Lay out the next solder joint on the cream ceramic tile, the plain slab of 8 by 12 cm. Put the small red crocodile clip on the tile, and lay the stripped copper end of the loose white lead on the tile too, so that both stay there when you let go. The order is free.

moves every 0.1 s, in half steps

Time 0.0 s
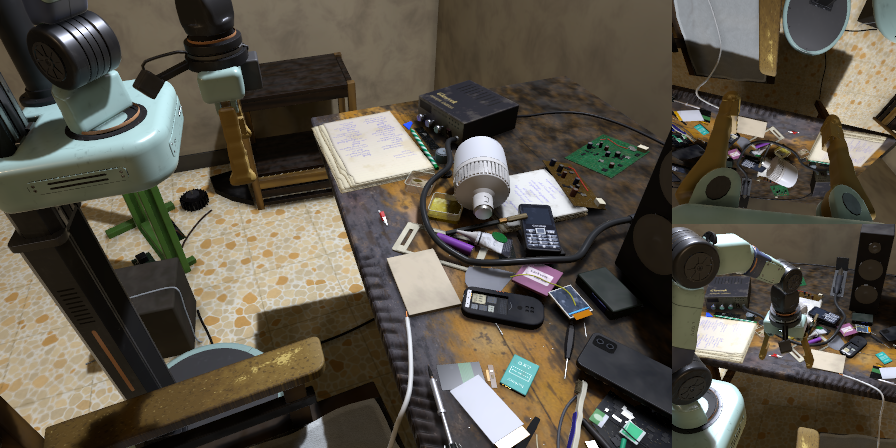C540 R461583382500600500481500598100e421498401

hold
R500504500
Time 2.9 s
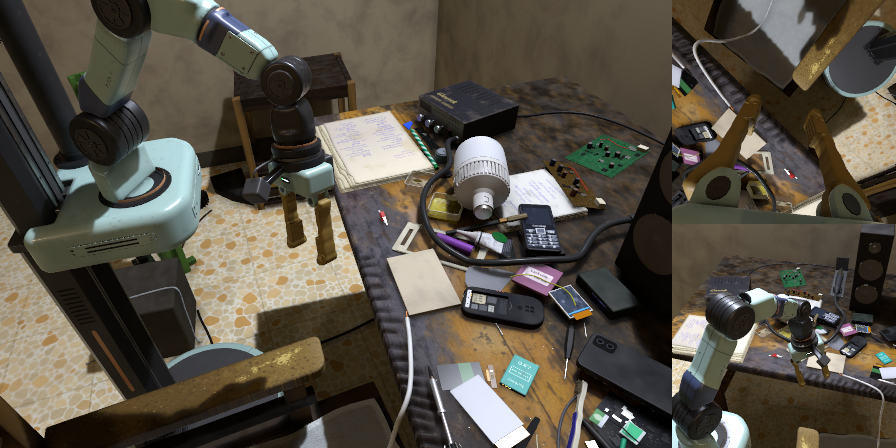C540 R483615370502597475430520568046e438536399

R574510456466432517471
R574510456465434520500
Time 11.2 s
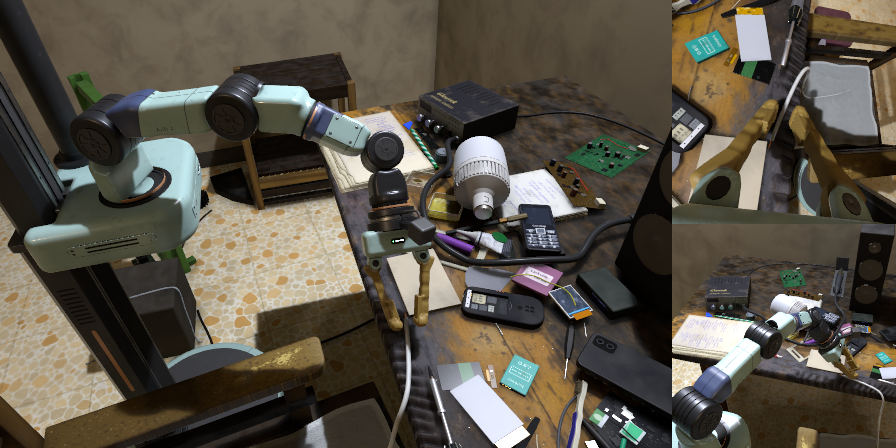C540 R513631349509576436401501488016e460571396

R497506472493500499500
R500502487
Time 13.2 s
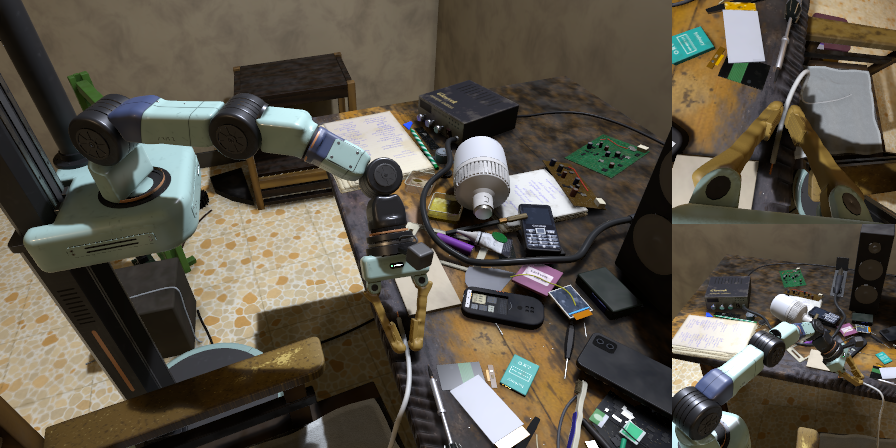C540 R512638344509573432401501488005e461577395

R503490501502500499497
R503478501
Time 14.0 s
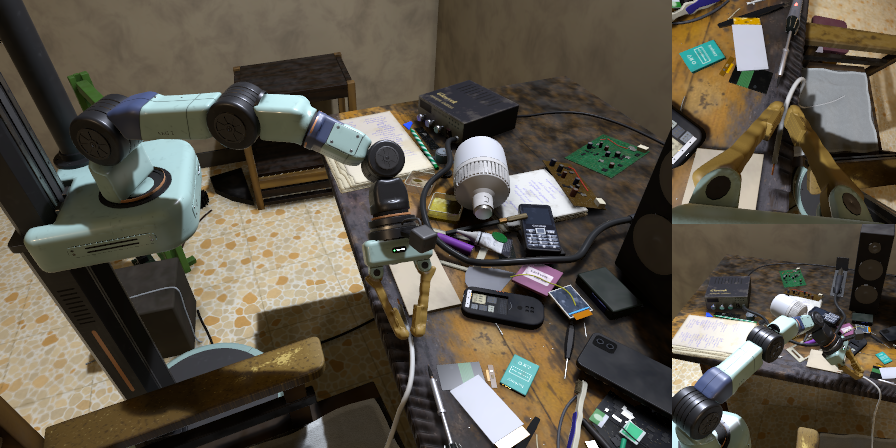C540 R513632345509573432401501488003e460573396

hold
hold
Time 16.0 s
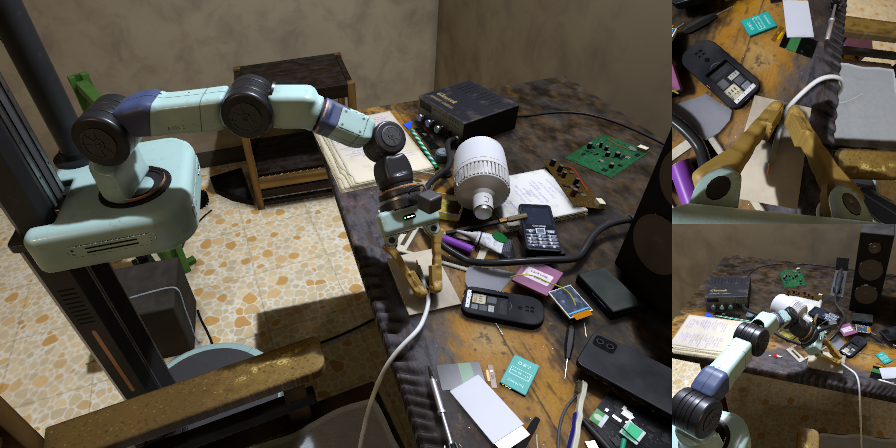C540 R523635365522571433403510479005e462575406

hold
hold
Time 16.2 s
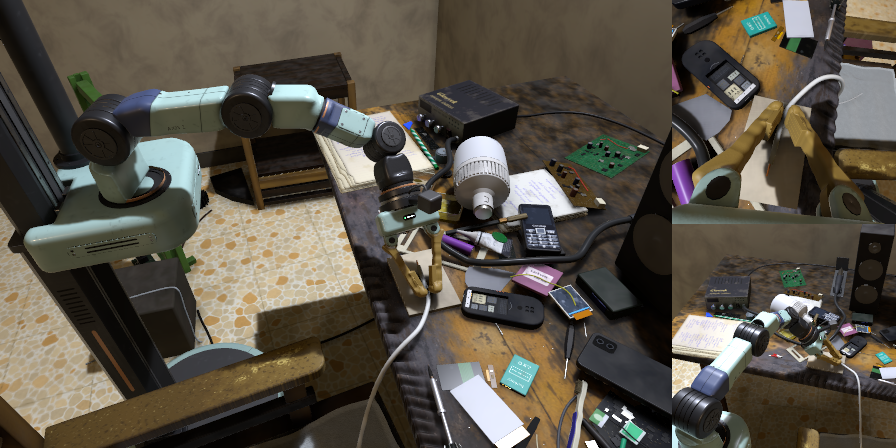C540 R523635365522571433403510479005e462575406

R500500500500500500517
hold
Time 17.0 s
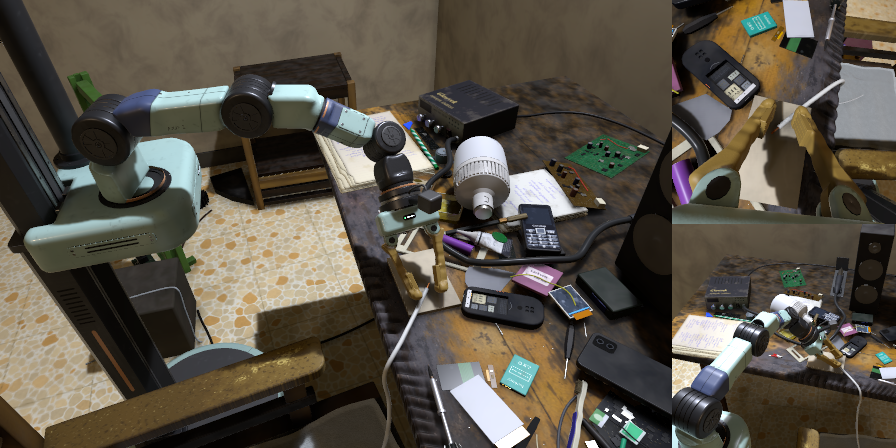C540 R523635365522571433403510479022e462575406

R501476502
R497462517503500501500
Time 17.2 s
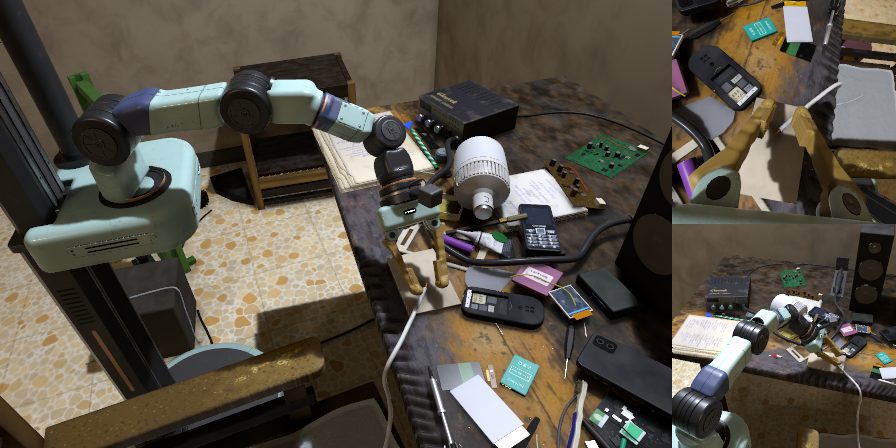C540 R523632366522571433403510479022e462574406

R489454537506498504500
R482462563510498506500
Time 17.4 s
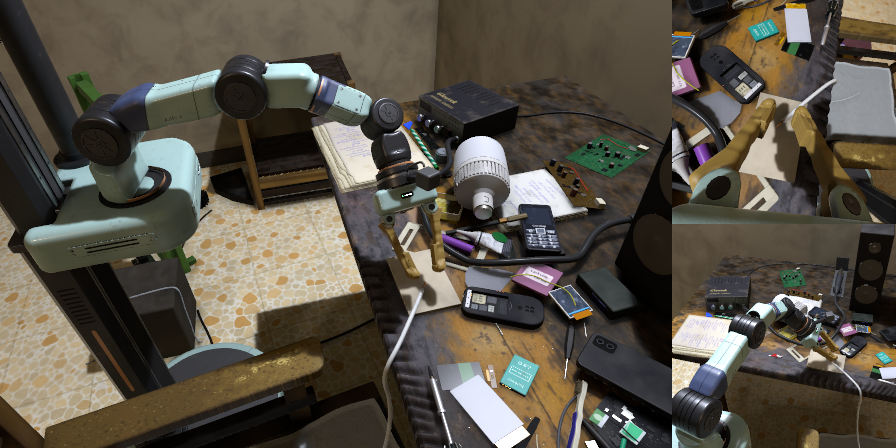C540 R521627370522573435403510479022e461569408

R476480586516498510500
R473496598520496513500
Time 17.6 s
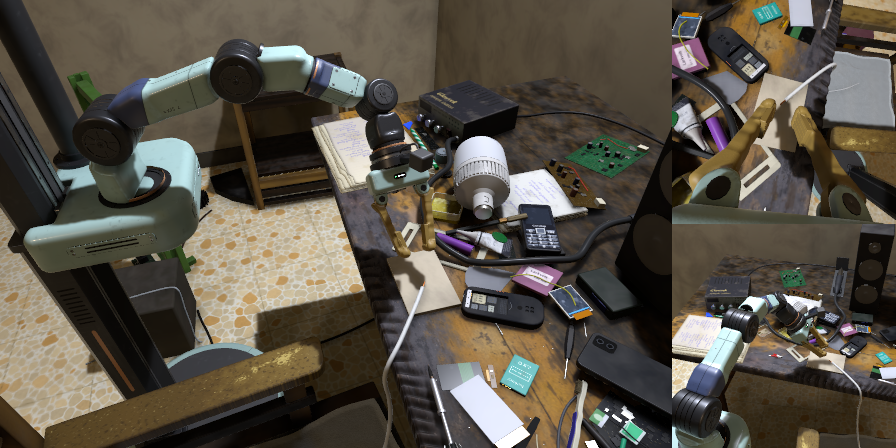C540 R519625380520577440403508478022e459564411

R472502601522496513500
R472502601522496513500
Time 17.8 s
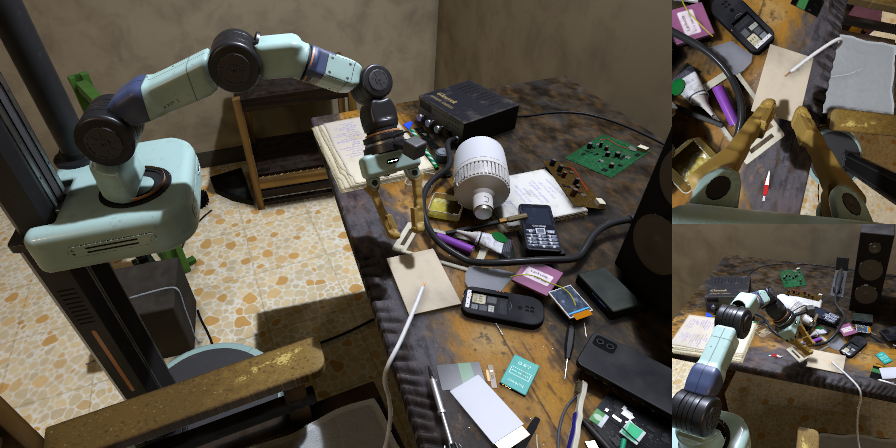C540 R516625391517583446403505477022e458561415

R471502604522496513500
R473508598521496512500
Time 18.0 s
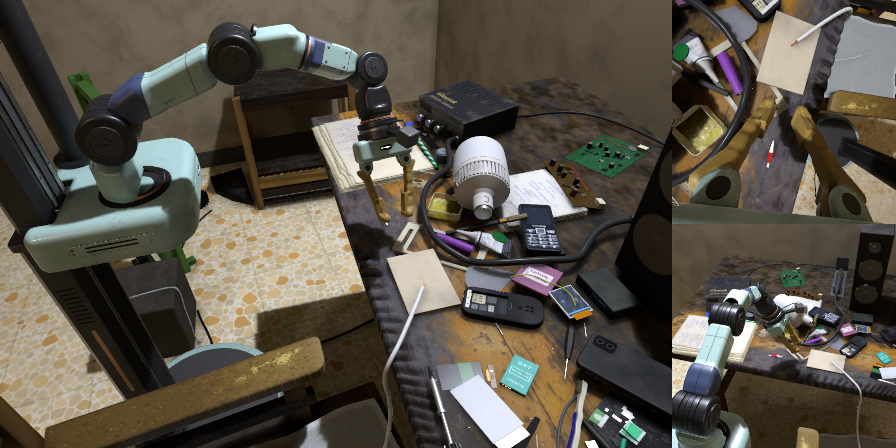C540 R513625402514587453403502475022e457560418

R475512593521496510500
R481518570515498508500
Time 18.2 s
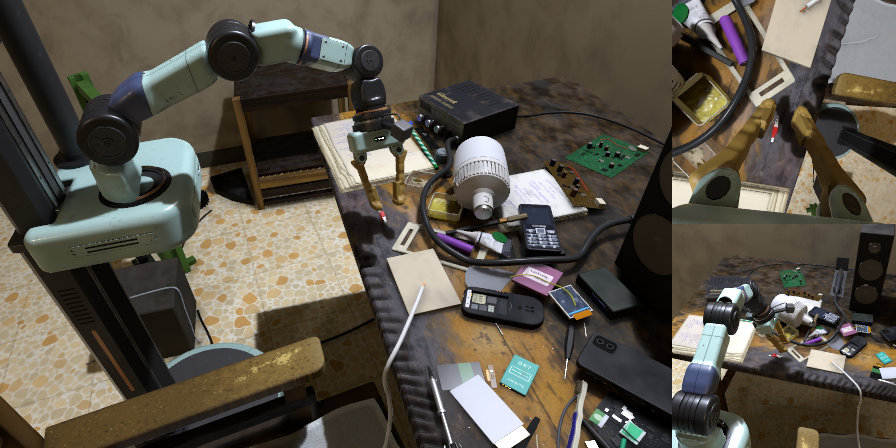C540 R511627411512590458403501474022e456560421

R487526546
R494528523505500502500
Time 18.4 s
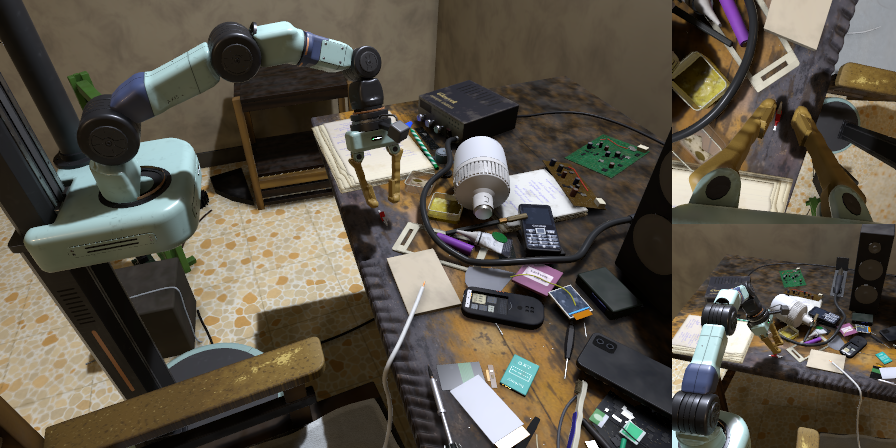C540 R509630414511591460403500474022e456561423

R497520508
R500510500
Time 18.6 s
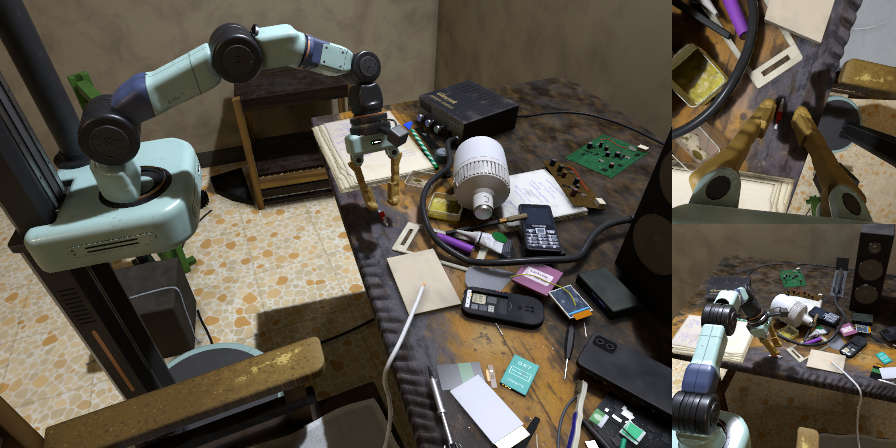C540 R509631415511591461403500474022e456562423

hold
hold
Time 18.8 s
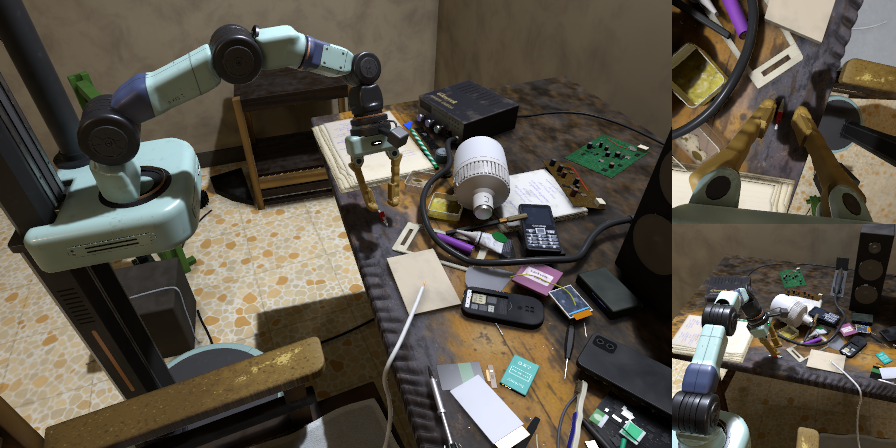C540 R509632415511591461403501474022e457562423

R499508498501500502500
R501518497504502503500
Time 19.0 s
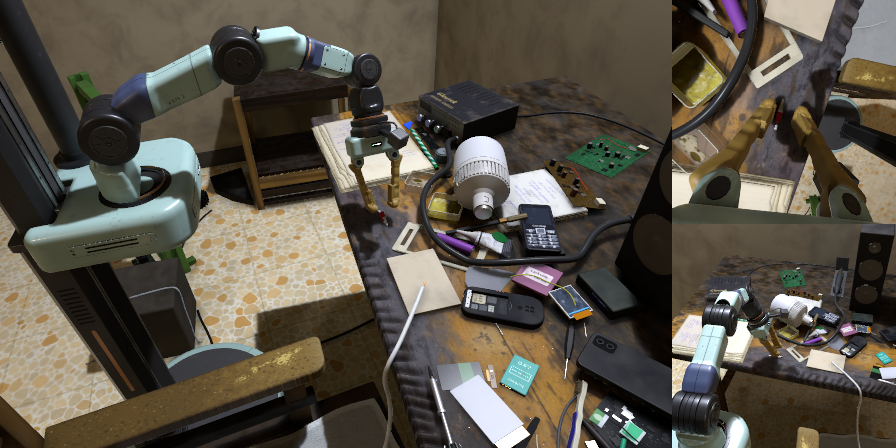C540 R509632415510592461403500474022e457563423

R502526499505502502500
R502526499507502501500
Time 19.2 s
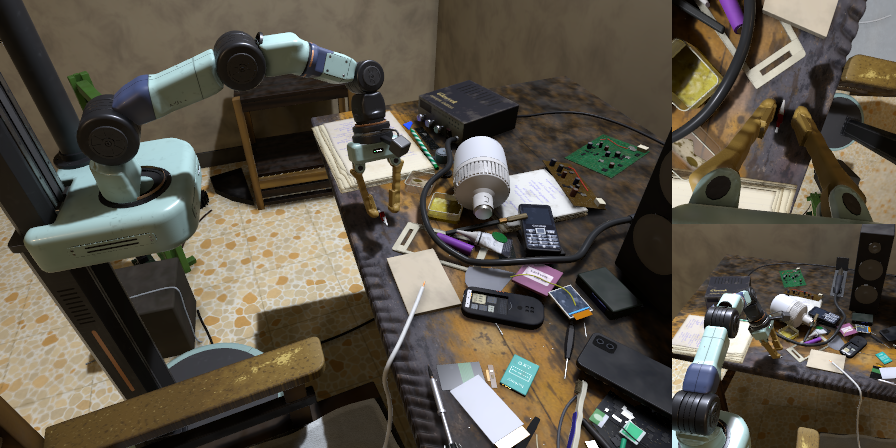C540 R510636415509593463403500475022e458565423

R500522500
R500518500
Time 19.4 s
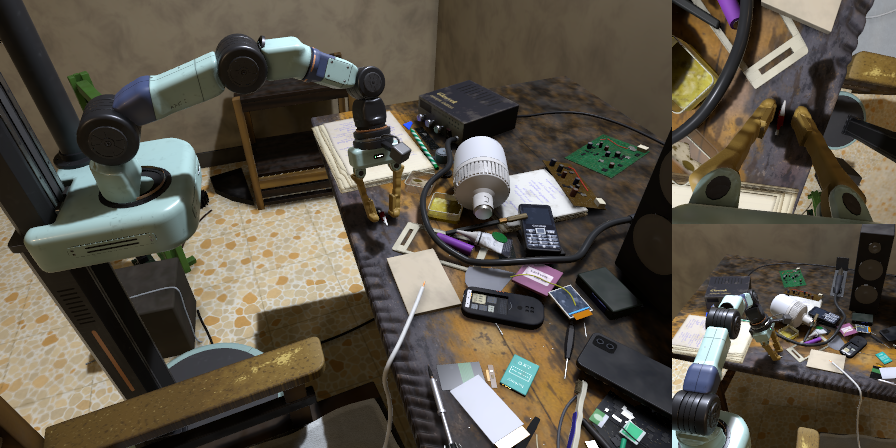C540 R510638415509593465403500476022e458566422

hold
hold
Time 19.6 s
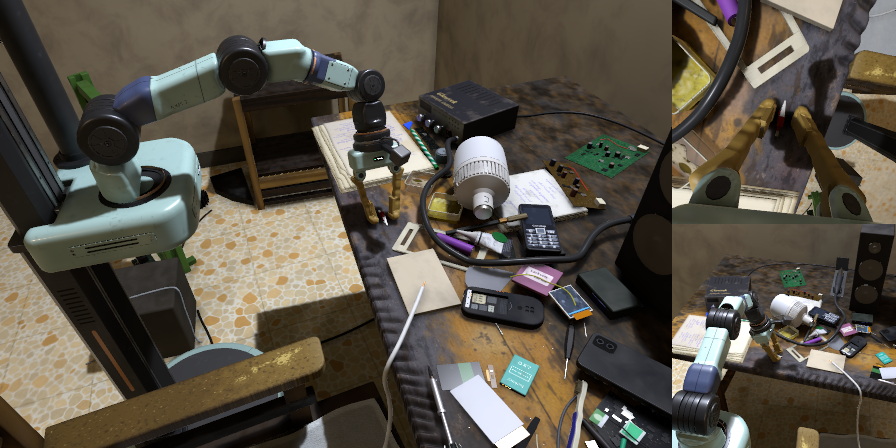C540 R510639415509593465403500476022e458566422

hold
R500500500500500500484
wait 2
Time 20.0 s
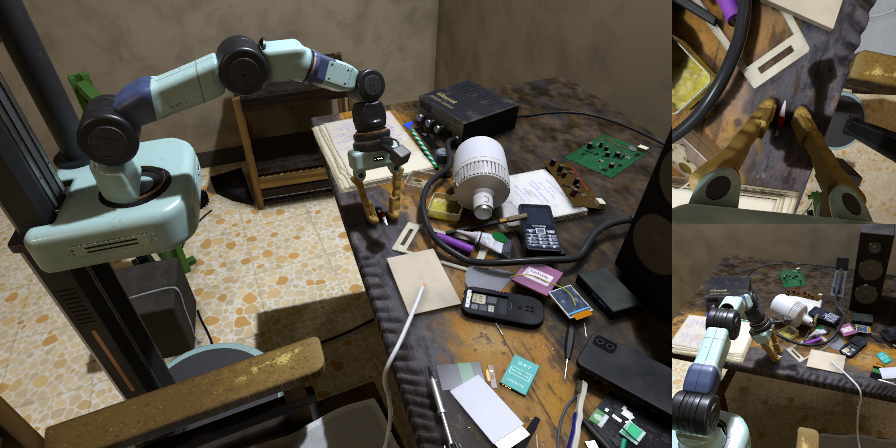C540 R510639415509593465403500476021e458566422

hold
hold
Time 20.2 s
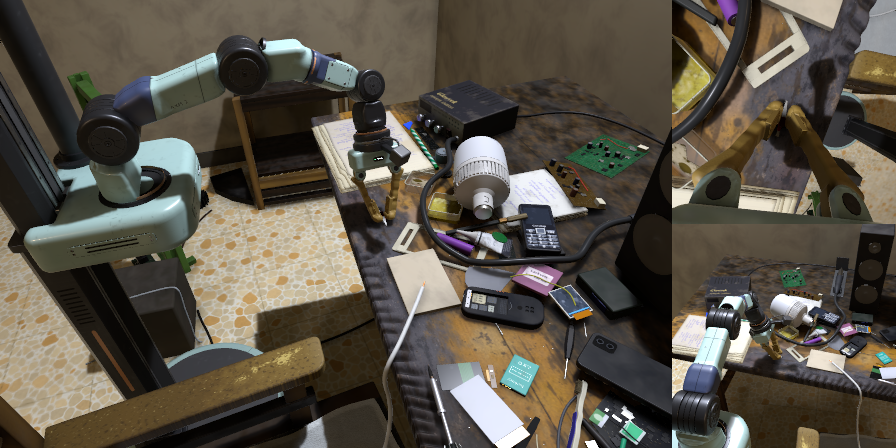C540 R510639415509593465403500476006e458566422

hold
R500496500
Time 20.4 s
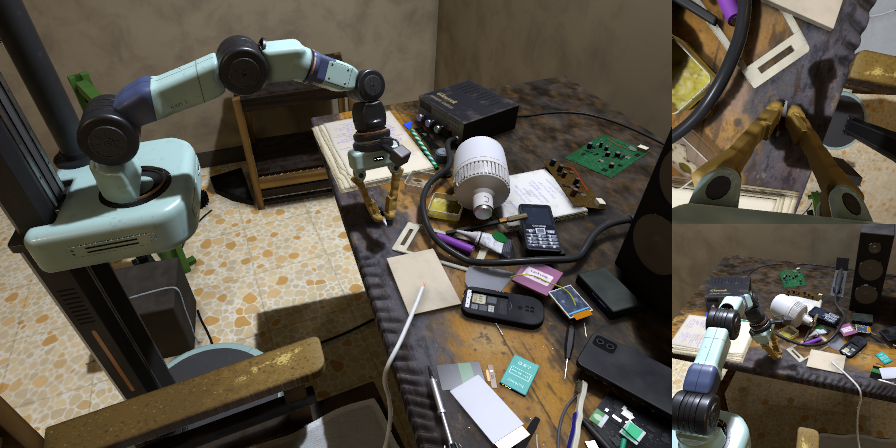C540 R510639415509593465403500476006e458566422

R500486500
R500476496
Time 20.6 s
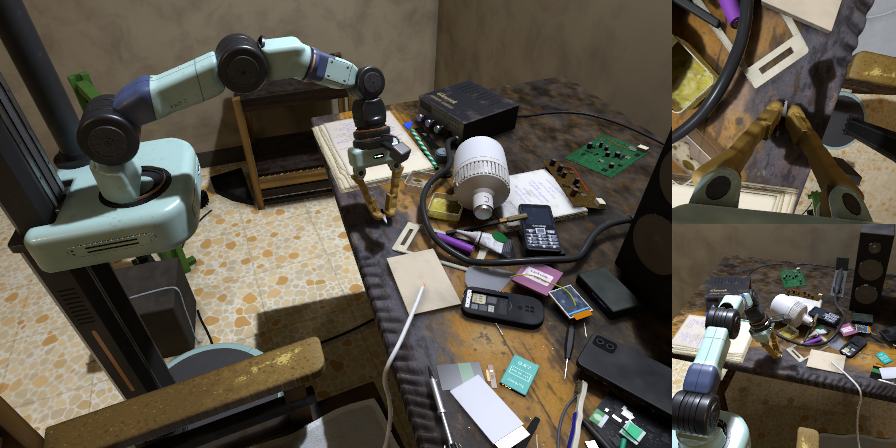C540 R510637415509593465403500476006e458565422

R502466490
R502466486
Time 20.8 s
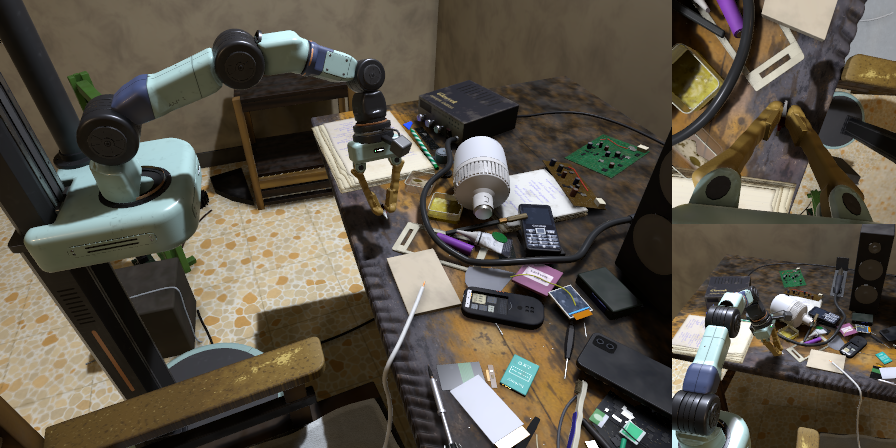C540 R510633413509593465403500476006e458564422

R503476483
R502488486
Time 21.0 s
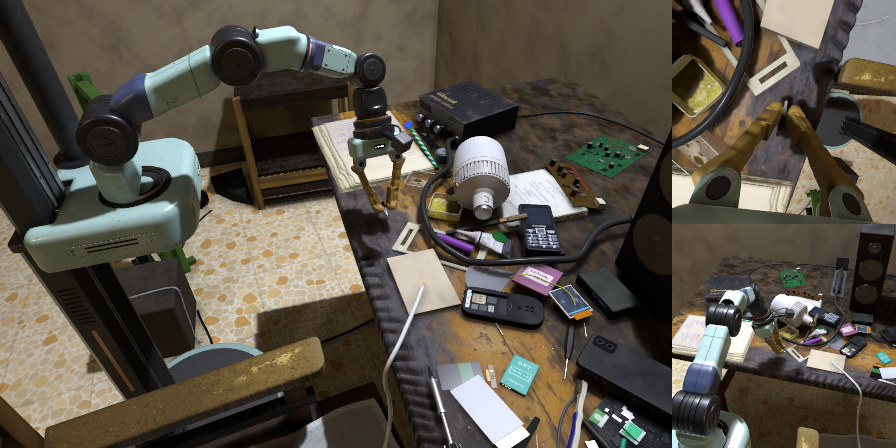C540 R510631412509593465403500476006e457562421

R501496493
hold
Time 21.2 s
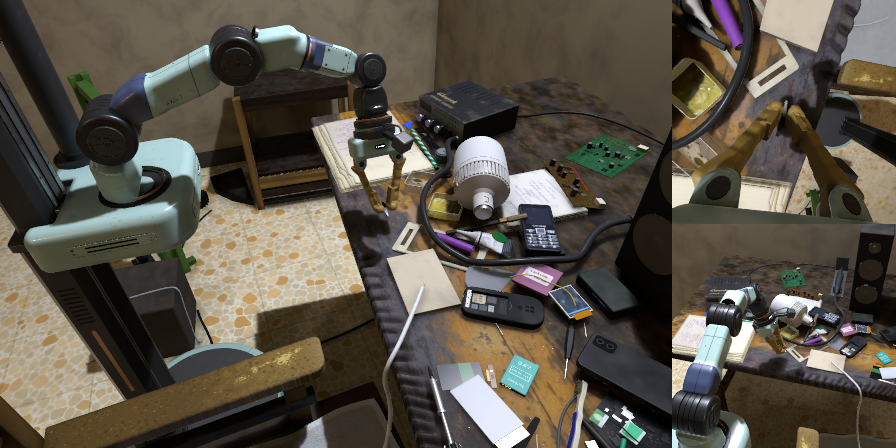C540 R510631411509593465403500476006e457562420

hold
R502500486
R505500469
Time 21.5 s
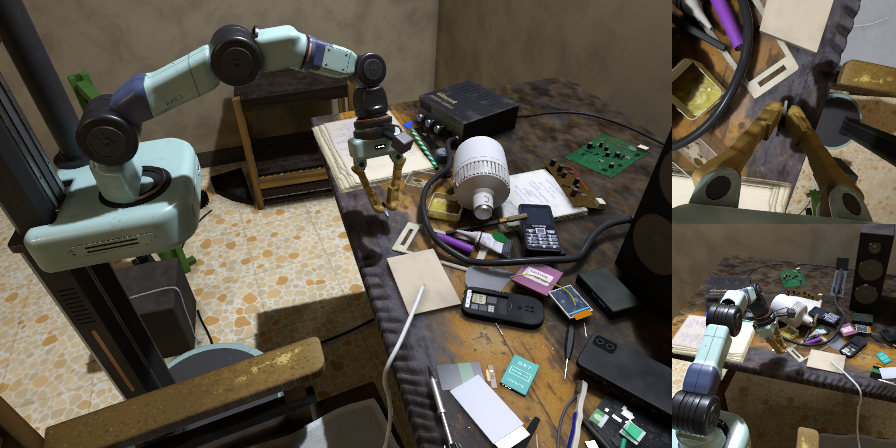C540 R510631410509593465403500476006e457561420

R507500447500502500500
R510500430
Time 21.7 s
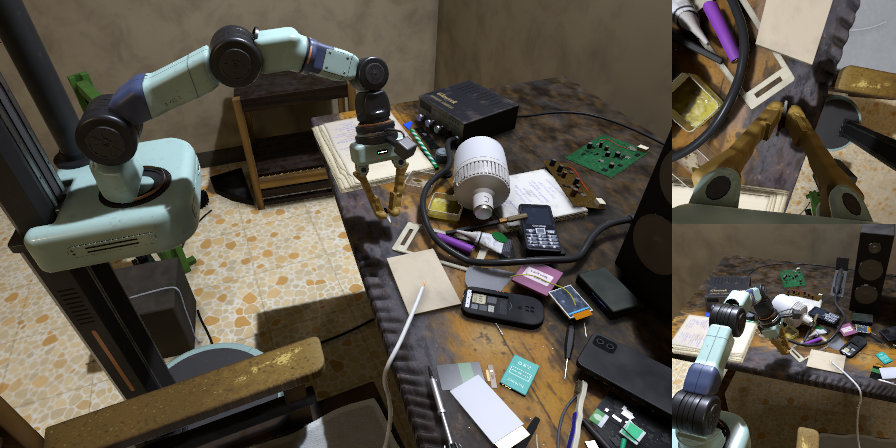C540 R511631405509593465403500476006e458561417

R512500420499504498500
R512500416499504498500
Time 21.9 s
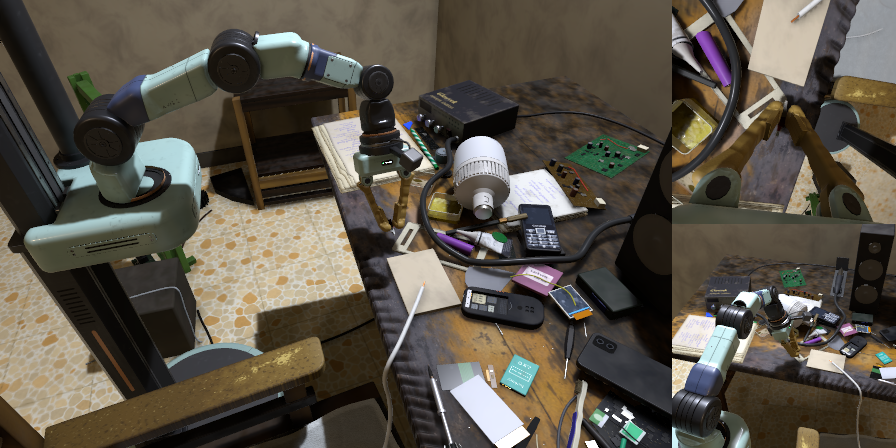C540 R512631397509593465403500477006e458561413

R513502413499504498500
R513506418
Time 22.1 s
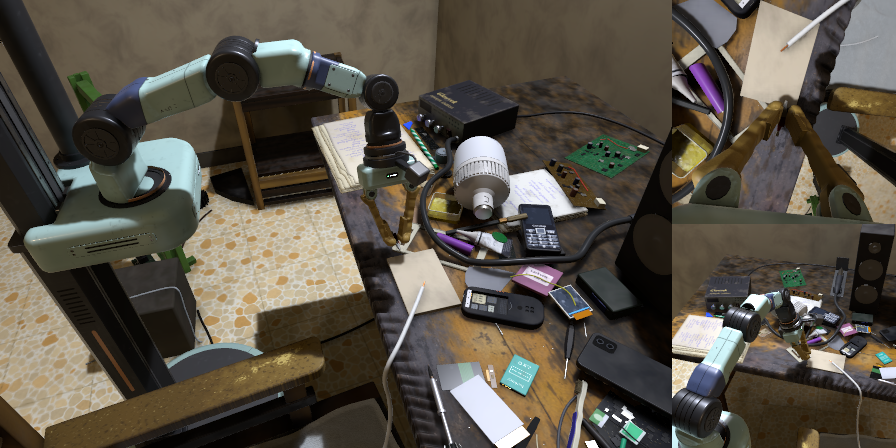C540 R513631388508593465402501479006e459563408

R511514432499502498500
R507520452
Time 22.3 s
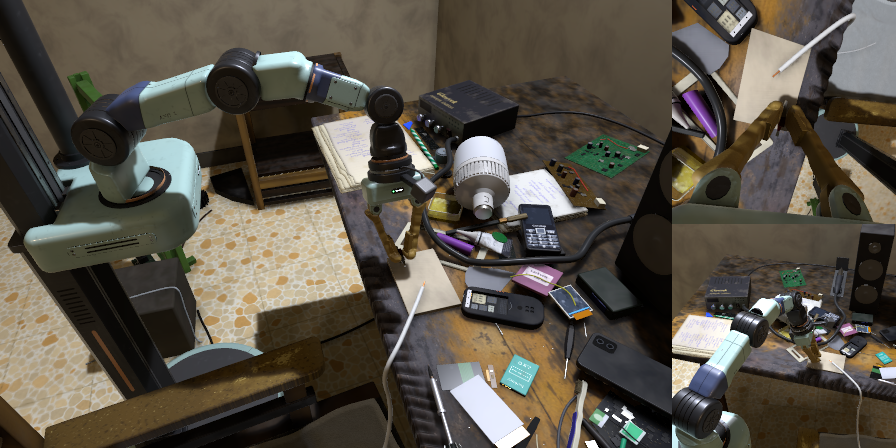C540 R515632380508593465402501479006e460566404

R505522475
R503518492
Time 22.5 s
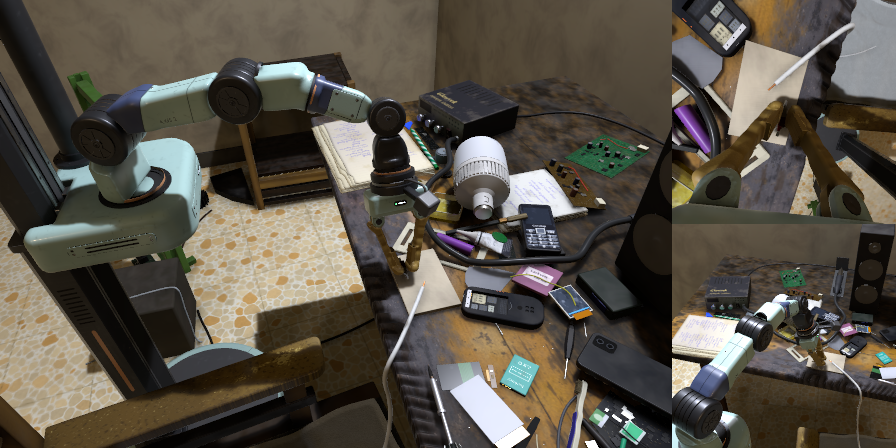C540 R515635377509593465402501480006e460568403

R502510499
R500504500
